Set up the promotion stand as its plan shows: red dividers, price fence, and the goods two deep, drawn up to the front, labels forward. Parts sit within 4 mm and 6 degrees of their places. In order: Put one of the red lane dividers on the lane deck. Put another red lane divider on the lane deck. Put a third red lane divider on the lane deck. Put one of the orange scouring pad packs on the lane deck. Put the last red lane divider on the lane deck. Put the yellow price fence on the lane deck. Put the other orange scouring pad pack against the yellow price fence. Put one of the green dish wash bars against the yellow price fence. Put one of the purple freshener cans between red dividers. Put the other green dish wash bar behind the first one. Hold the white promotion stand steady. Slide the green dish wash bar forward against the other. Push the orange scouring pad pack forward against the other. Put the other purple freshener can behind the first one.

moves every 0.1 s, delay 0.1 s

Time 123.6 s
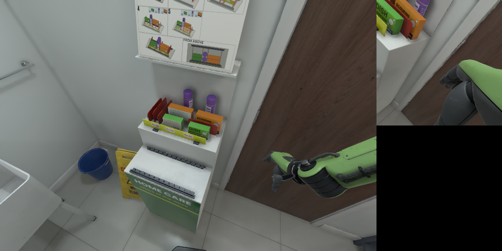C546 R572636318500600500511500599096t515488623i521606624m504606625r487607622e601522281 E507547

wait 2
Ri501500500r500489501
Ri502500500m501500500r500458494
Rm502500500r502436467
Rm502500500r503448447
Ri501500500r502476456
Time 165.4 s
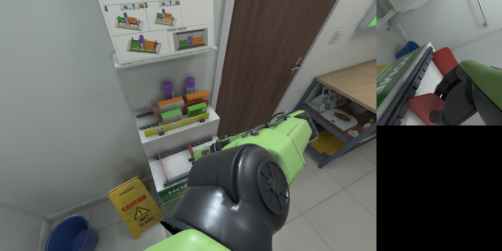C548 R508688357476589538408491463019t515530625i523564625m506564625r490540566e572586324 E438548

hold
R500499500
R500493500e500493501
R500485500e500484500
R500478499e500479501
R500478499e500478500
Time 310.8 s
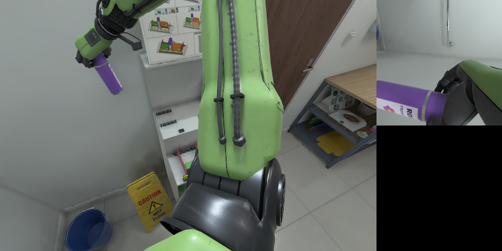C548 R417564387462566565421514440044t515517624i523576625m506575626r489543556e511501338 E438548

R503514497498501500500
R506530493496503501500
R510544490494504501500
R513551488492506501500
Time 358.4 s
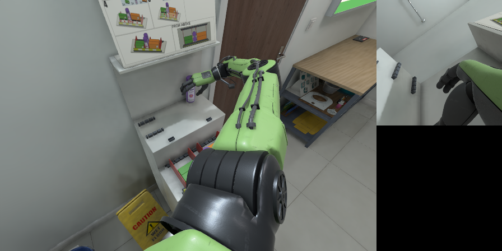C548 R501617418456585528413467464074t515503625i524591625m506591625r490540566e547560349 E438548

R497485550520515491500
R496483543517513493500
R496484533514511496500
R497487523510508498500
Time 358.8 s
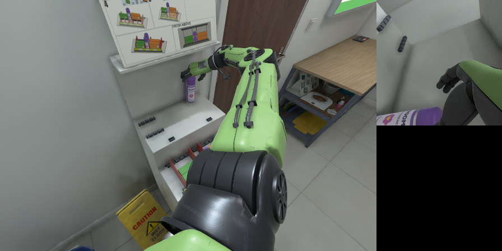C548 R501611437473579555404484476074t515503625i524591625m506591625r490540566e544555351 E438548

R498490516507506498500
R498495508
R499498502
hold
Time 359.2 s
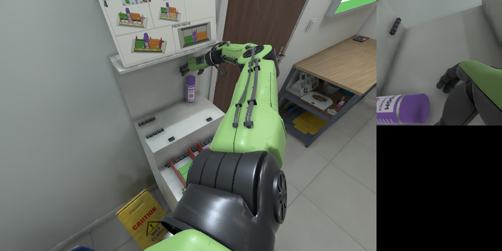C548 R500608441477576561403487480074t515503625i524591625m506591625r490540566e544554351 E438548

hold
R500501500
R499505500e500506500
R499513500e500514500
R500520500e500520500
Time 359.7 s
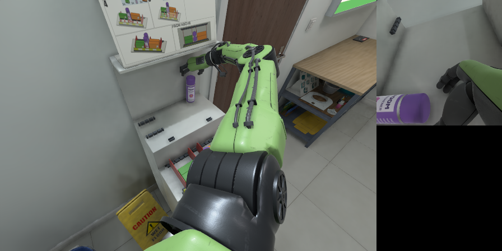C548 R500608441477575562403487480074t515503625i524591625m506591625r490540566e544554351 E438548

R500522500e500522500
R500519500e500520500
R500512500e500513500
hold
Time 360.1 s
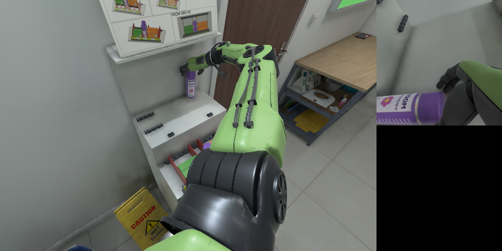C548 R500608441477576561403487480074t515503625i524591625m506591625r490540566e543554351 E438548

hold
hold
hold
hold
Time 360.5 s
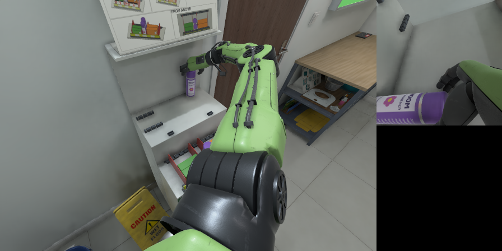C548 R500608441477575562403487480074t515503625i524591625m506591625r490540566e544553351 E438548

Rt500504500i500495500m500495500
hold
Rt500504500i500495500m500495500
Rt500504500i500495500m500495500
Rt500504500i500495500m500495500
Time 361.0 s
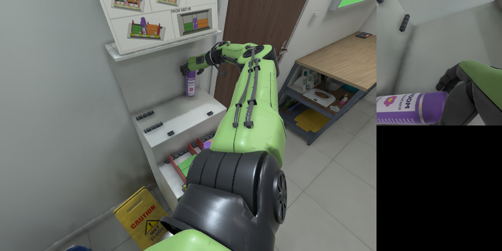C548 R500608441477575562403487480065t515506625i524586625m506586625r490540566e544553351 E438548

Rt500504500i500495500m500495500
Rt500504500i500495500m500495500
Rt500504500i500495500m500495500
Rt500504500i500495500m500495500
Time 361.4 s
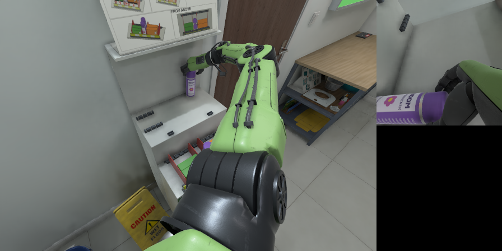C548 R500608441477576562403487480052t515512625i524579625m506579625r490540566e544553351 E438548

Rt500504500i500495500m500495500
Rt500504500i500495500m500495500
Rt500499500i500495500m500501500
Rt500508499i500497500m500497499
Rt501520497i499493499m500492498r500500497
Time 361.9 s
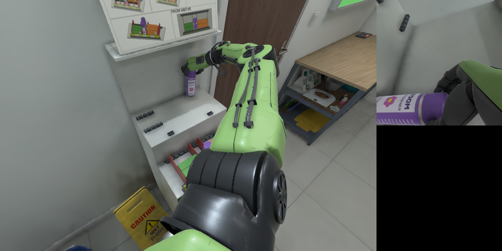C548 R500608441477575562403487480048t515513625i524574626m506576626r490540566e544553351 E438548

Rt502530493i499488497m500486496
Ri499487497r500500497
Rt502530493i498484496m499484495r500500497
Rm499483495
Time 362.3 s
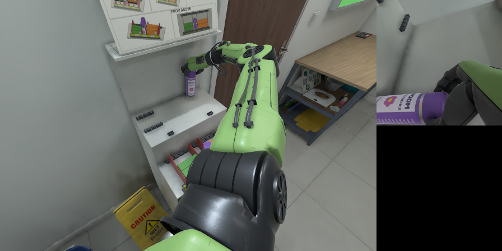C548 R500608441477576561403487480044t515516624i524574625m507576625r490540563e544553351 E438548

Rt503529493r500500497
Rr500501497
hold
R500499499i499485497m500485496r500501497
R500493499e500493500
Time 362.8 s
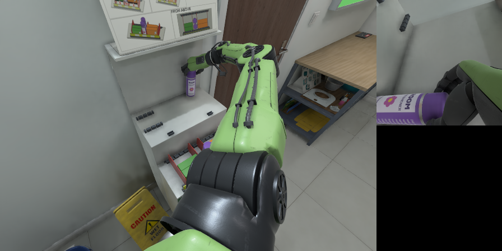C548 R500608441477576562403487480044t515516624i523574625m506575625r490541559e543553351 E438548

R499485500e500485500
R499481499t502530492m499485495r500501499e500481500
R500483498e500484500
R500490499
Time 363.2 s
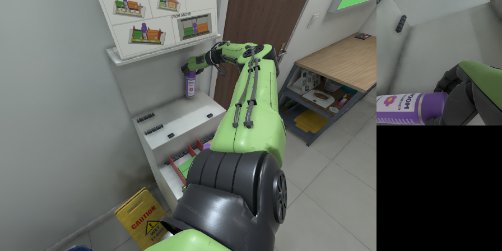C548 R500608441477576561403487480044t516515624i524573625m507575625r490542556e543553351 E438548

hold
hold
hold
R500498499
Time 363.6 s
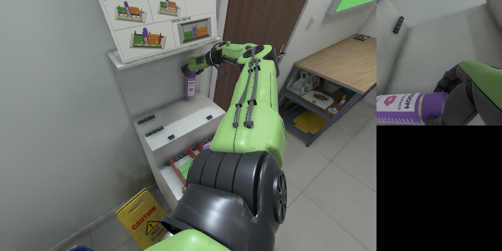C548 R500608441477576561403487480044t516516624i524574625m506575625r490543556e544554351 E438548

hold
R500498494499497501500
R500499488497493502500
R503498480494489502500
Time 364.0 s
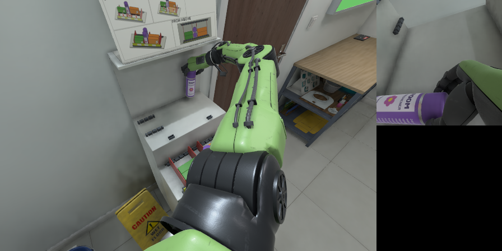C548 R500608440475576560404486477044t516516624i524574625m506574625r490543556e544554351 E438548

R505497473492486502500
R509494467491483502500
R513492464491481502500
R518489463490481500500
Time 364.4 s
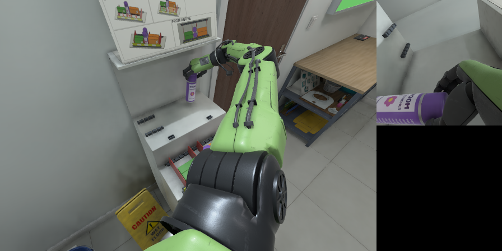C548 R502607429462580546410480461044t516516624i524573625m506574625r490543556e544554351 E438548

R522486463489481498500
R522484469490484496500
R518485477493488495500
R511490486496493496500
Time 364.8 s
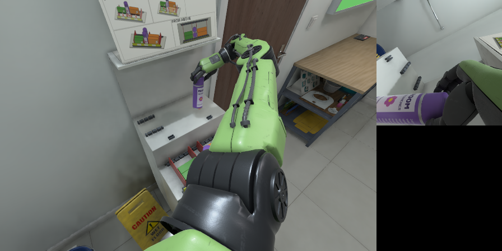C548 R511601413455587521423475441044t516515624i524573625m506574625r490543556e542553351 E438548

hold
hold
R499499499499500500500t501530493r500501500
hold
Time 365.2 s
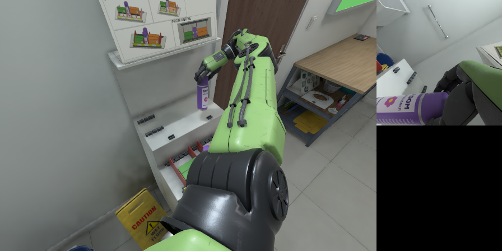C548 R513600411456588517425475439044t516515624i524573625m506574625r490543556e542552351 E438548

hold
B493500493
B479500479
R505498498 B464501463
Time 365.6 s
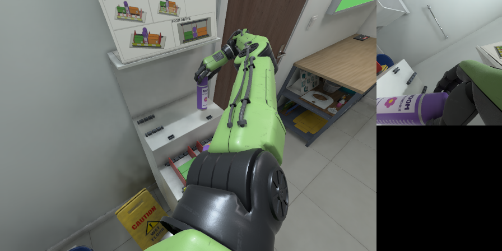C548 R514600411457589517425475439044t515515624i524573625m506574625r490543556e546552349 E438548

B453502451
B449503447
B452502452
B463502464
